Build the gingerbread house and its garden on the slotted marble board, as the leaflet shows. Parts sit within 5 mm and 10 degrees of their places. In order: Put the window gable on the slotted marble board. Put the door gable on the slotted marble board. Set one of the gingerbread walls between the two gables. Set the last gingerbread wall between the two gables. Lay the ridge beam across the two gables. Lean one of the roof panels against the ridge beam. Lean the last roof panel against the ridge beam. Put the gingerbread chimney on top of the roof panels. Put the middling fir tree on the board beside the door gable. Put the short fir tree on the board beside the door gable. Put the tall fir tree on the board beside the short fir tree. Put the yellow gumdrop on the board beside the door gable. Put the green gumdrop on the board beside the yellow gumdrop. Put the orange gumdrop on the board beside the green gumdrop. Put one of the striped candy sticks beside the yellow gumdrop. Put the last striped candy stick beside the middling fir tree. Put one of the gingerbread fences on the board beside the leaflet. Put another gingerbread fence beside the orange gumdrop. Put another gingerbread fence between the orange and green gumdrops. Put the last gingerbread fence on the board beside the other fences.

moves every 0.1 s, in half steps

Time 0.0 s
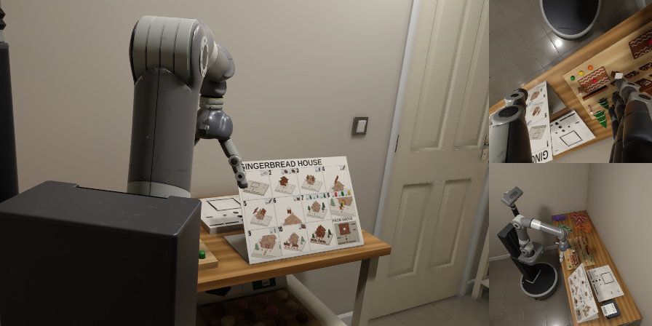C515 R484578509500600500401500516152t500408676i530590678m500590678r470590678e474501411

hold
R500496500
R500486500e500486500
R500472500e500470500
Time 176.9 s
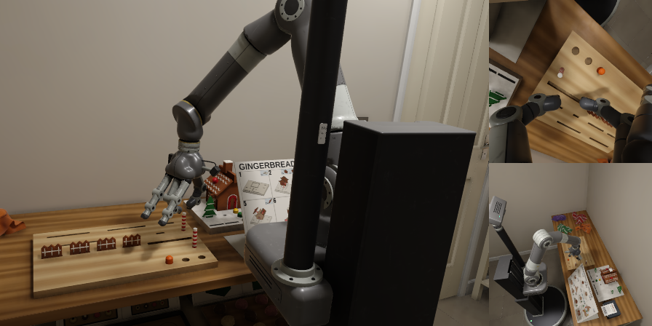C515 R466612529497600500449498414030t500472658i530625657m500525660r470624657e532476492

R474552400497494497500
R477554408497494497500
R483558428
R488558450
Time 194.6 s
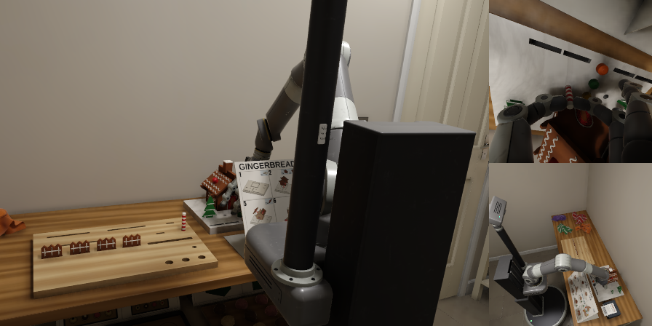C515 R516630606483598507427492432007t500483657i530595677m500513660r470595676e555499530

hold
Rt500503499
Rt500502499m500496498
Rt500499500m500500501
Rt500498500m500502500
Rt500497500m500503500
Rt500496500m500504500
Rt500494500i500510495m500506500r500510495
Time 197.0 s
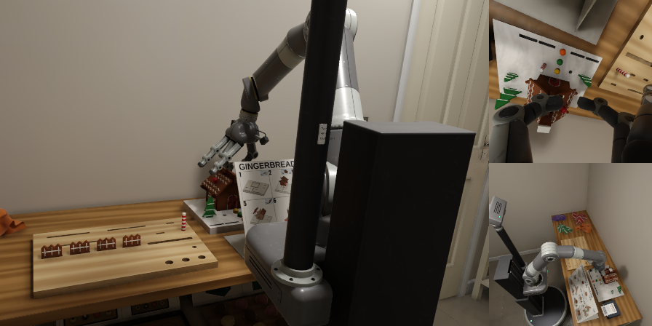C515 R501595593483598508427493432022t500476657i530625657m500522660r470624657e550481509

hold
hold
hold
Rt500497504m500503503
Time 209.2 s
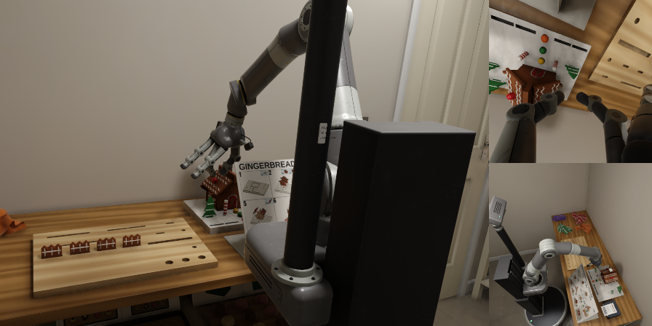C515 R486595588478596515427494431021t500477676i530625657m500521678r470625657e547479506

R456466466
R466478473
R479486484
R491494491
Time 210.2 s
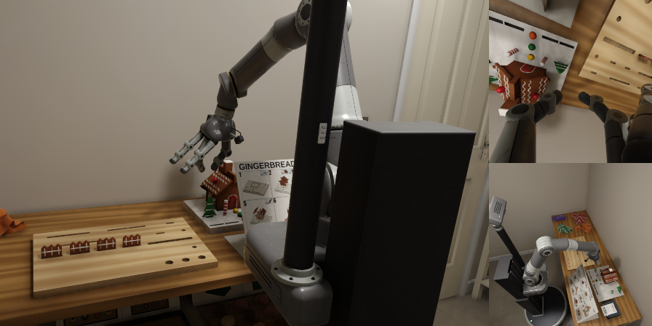C515 R480591582478596515427494431037t500469679i530620661m500529681r470620661e544477501

Rt500446503i500476516m500549504r500477516
Rt500446496i500474515m500553496r500474515
Rt500465494m500536494
Rt500481494m500519494
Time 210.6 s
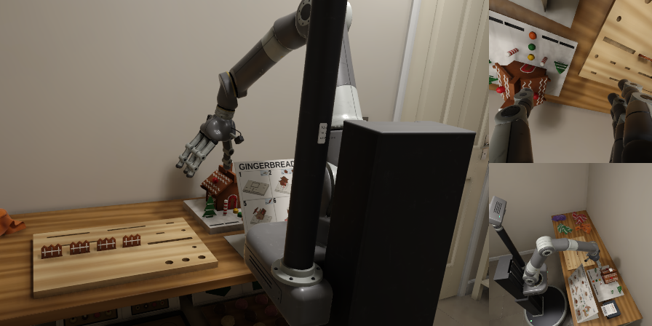C515 R480591582478596515427494431144t500417680i530594677m500583681r470594677e544477501

Rt500489495
Rt500493497
R500496500t500502499i500493500m500495500r500493500
R498484499t500512500i500487500m500488500r500488500
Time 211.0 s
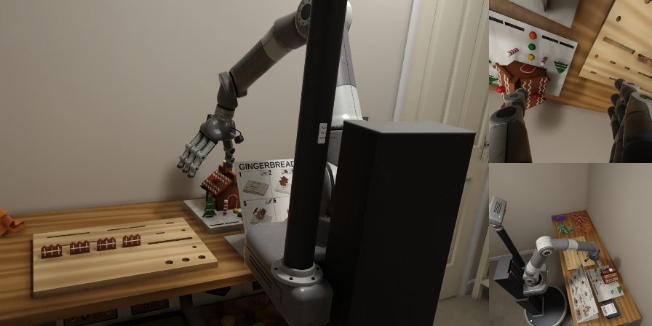C515 R480590582478596515427494431152t500411676i530586678m500586678r470586679e544477501

R494476495i500489500m500488500r500489500
R481484484t500510499i500489499m500489499r500490499
R468498474498506499500t500507500i500489500m500489500r500489500
R460508468496522498500t500506500i500489500m500489500r500489500
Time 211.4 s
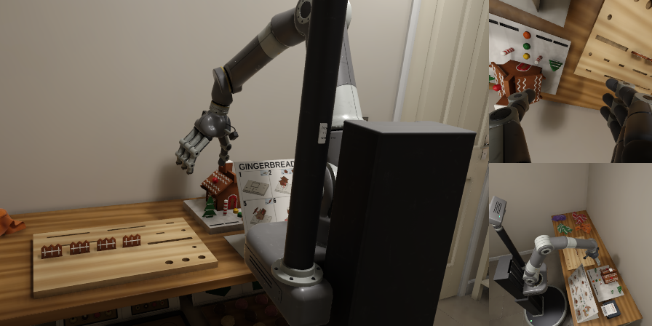C515 R474588578479597515425493435123t500423676i530571678m500570678r470571678e543476499

R450514459496538500500t500506500i500488500m500488500r500488500
R431522444494548499500t500507500i500488500m500488500r500489500
R413528431492550498500t500508499i500488500m500488500r500489500
R404532427492552498500t500509499i500488500m500488500r500488500
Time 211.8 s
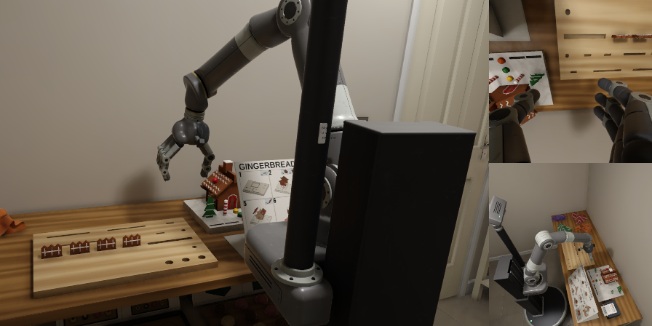C515 R458593565485598516406491466100t500432676i530556678m500555678r470557678e533477496

R405532425494552499500t500509500i500488500m500488500r500488500
R407532424494552499500t500510500i500488500m500488500r500488500
R407530426494552499500t500511500i500488500m500488500r500488500
R406532426494550499500t500511500i500488500m500488500r500488500
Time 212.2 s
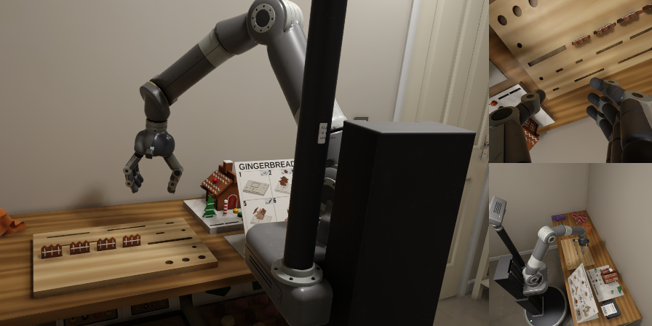C515 R437600549493599515401492507075t500443676i530541678m500541678r470542678e517482493

R406532426493550501500t500511500i500488500m500488500r500488500
R406532426494552504500t500511500i500488500m500488500r500488500
R406532426495552506500t500512500i500488500m500488500r500487500
R406532426495550506500t500512500i500488500m500488500r500487500
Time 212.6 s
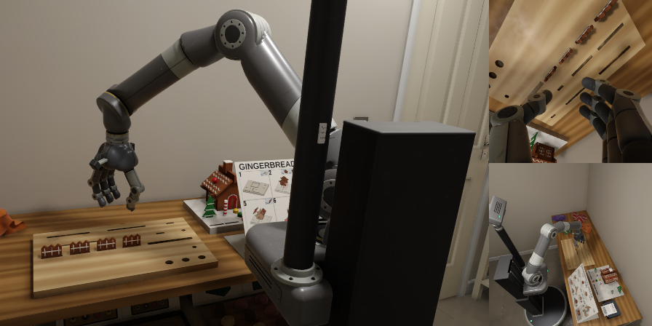C515 R416608532496599512411491546047t500456676i530527678m500526678r470527678e500491489

R408532427495550506500t500512500i500495500m500495500r500494500
R408532427495552506500t500513500i500494500m500495500r500494500
R410532428497552507500t500513500
R418530435497550507500t500513500
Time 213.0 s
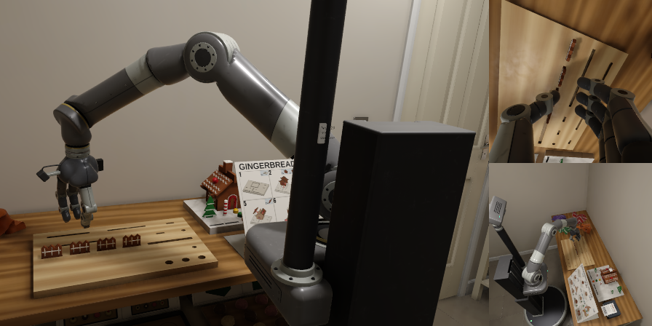C515 R396615516497599510437490577027t500470676i530520678m500520678r470520679e485503482

R429526443494546508500t500502499m500498499r500498499
R445524457495534506500t500503498i500497499m500497499r500497499
R460524468498522504500t500505500i500500499m500499500r500499500
R473526478t500504500i500499500r500499500
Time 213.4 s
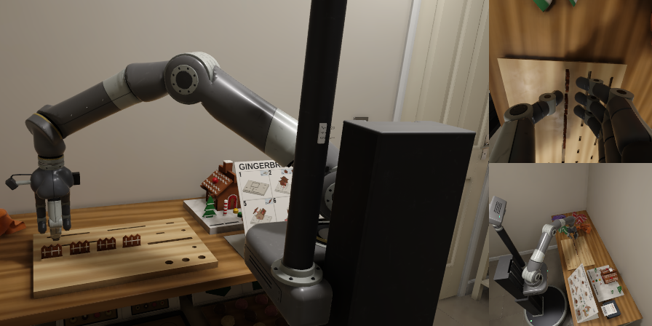C515 R384621507497600509457491590019t500476675i530518677m500518678r470518678e476514477

R484524488t500505499i500498500m500498500r500498500
R494512495t500500501i500501500m500501500r500501500
Rt500501500
hold
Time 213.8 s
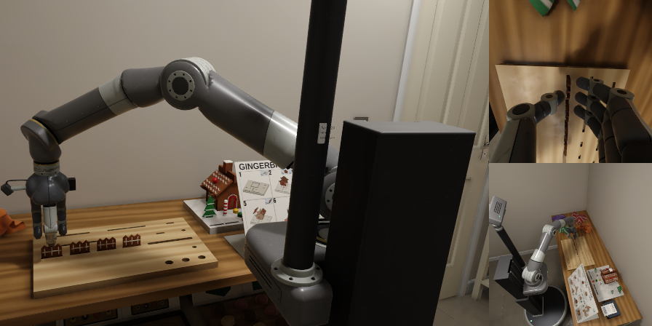C515 R383623506496600509457491590018t500477676i530518678m500519678r470519678e474517476

hold
R499520502t500501500
R500538500
R500542500
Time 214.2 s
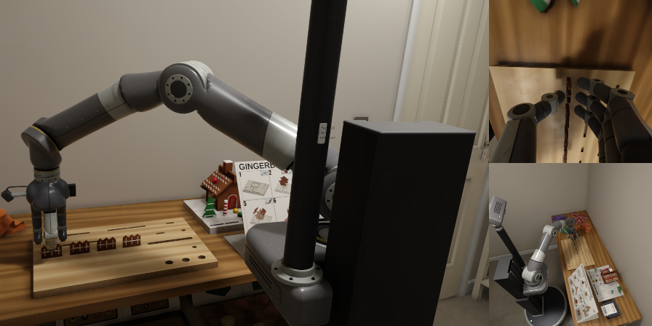C515 R383628506496600509456491590018t500478676i530519678m500519678r470519678e473519477

R500532500
R500516500
R500504500
hold
Rt500503500i500497500m500496500r500496500
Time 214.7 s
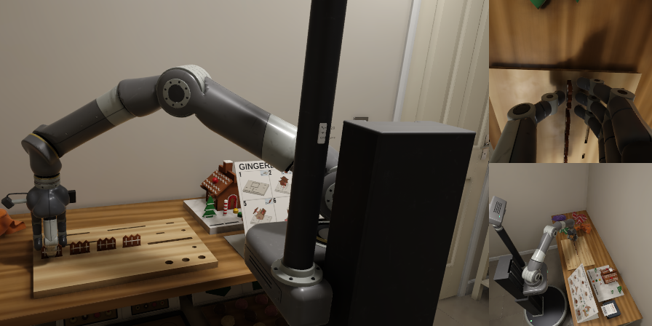C515 R383632506496600509456491590017t500478676i530519678m500519678r470519678e472521477

Rt500504500i500496500m500495500r500495500
Rt500504500m500495500r500495500
Rt500504500i500496500m500495500r500495500
Rt500504500i500496500m500495500r500495500
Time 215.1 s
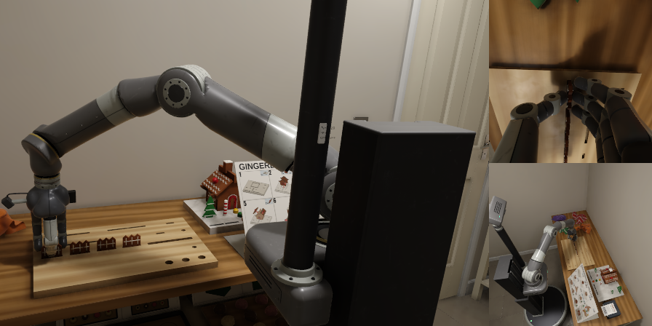C515 R383632506496600509456491590007t500483676i530514678m500513678r470513678e472521477

Rt500504500i500496500m500495500r500495500
Rt500499500i500496500m500498500r500495500
Rt500499500i500496501m500500499r500499500
Ri500496501
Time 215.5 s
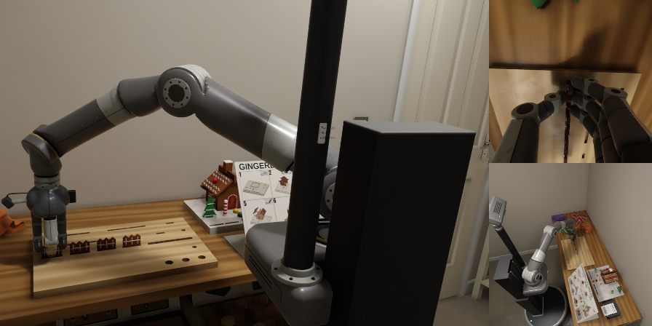C515 R383631506496600509456491590005t500483676i530510678m500511678r470509679e472521477

Rt500502499i500500499m500498499r500498499
Rt500505499i500500499m500496500r500496499
Ri500501499m500497500r500497499
Rt500504499
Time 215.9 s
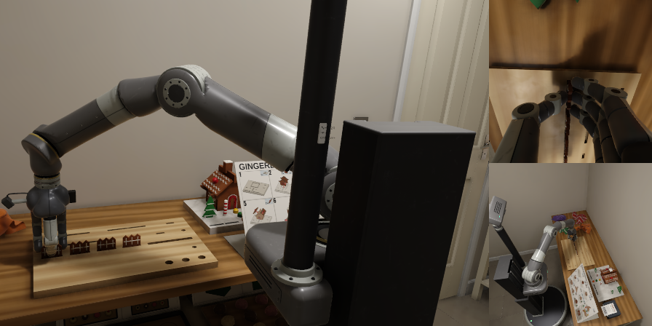C515 R383631506496600509456491589004t500484676i530510678m500511678r470509678e472521477

hold
hold
R500486500
R500472500
R502462501
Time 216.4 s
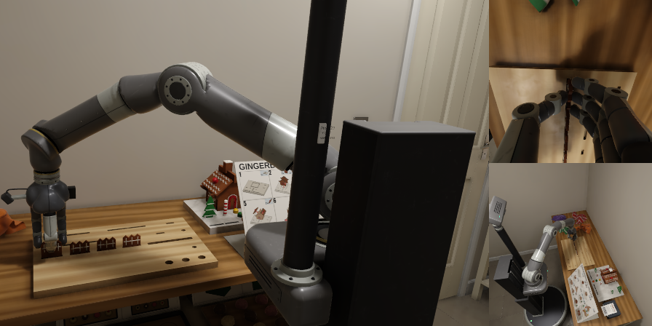C515 R383628506496600509456491590004t500484676i530510678m500511678r470509678e473519477

R502458501
R502456501
R505454504
R518456517
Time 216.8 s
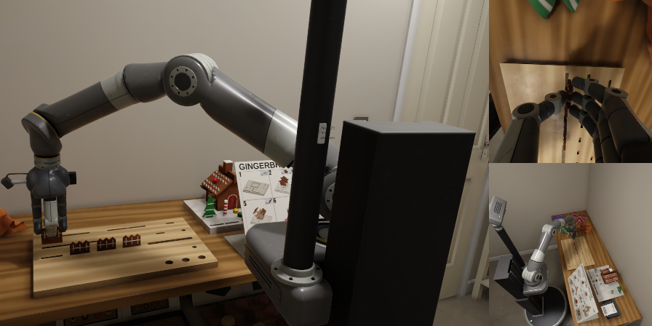C515 R384618507496600509456490589004t500484676i530511678m500511678r470508678e475515476

R535464534
R554474556500500500500
R569480574
R582482584
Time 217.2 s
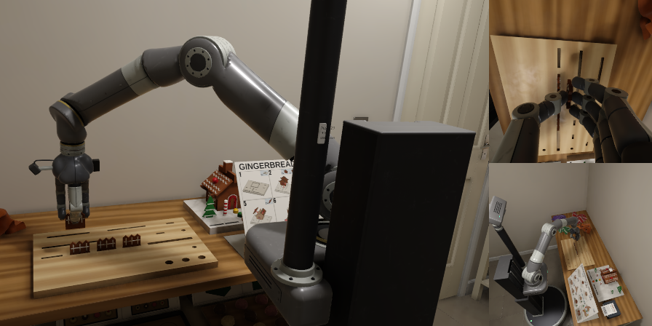C515 R396612520495599509456490589004t500484676i530511678m500511678r470508678e483505481

R589484590500500500500i500499500m500497499r500499500
R591488589
R594492583
R598498578503498499500
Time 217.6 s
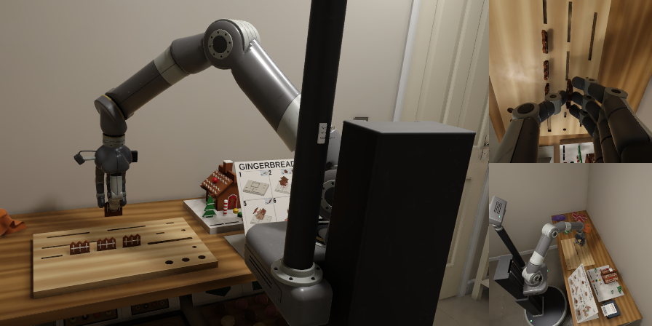C515 R417610539495599509456489589004t500484676i530510678m500511678r470509678e495496488

R602502574
R608506567
R611510565500500500500m500496498
R612514558
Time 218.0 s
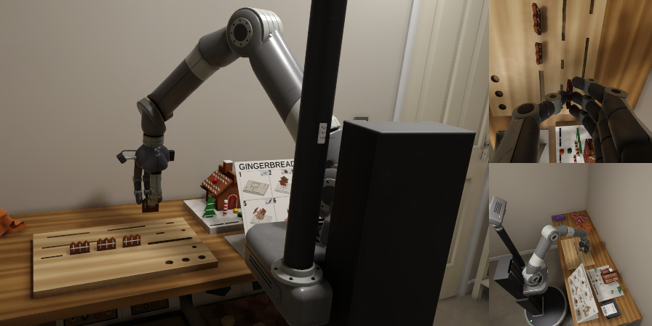C515 R441612554494599510455488589003t500484676i530510678m500510678r470509678e507489494

R614516553
R614520548501500498500
R615522547
R616524545
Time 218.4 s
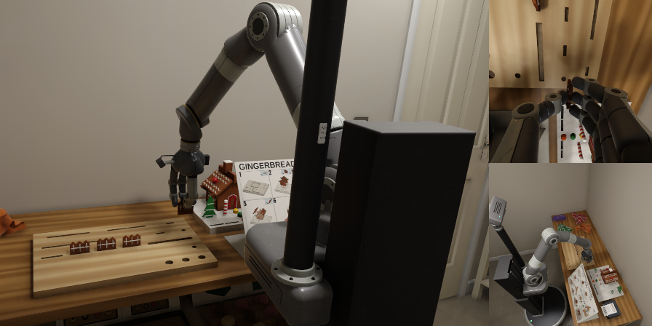C515 R467617565495599510455488589003t500484676i530510678m500510678r470509678e517485499

R612522543500498500500
R598524536
R579526530i500499499
R550526521
